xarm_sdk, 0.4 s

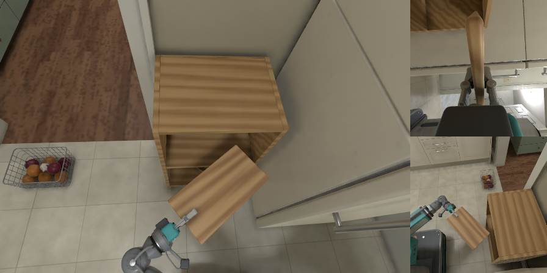R 189 -506 732, -82 -58 4, 3 2 100, 12. Camera 222 -422 1421, -12 -44 -89, -99 7 9
arm.set_servo_cartesian([189.1, -505.6, 732.3, 87.7, 0.1, -54.7])
arm.set_gripper_position(144)

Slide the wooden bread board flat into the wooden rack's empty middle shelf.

arm.set_servo_cartesian([188.8, -504.8, 690.6, 85.5, 0.1, -54.7])
arm.set_gripper_position(0)
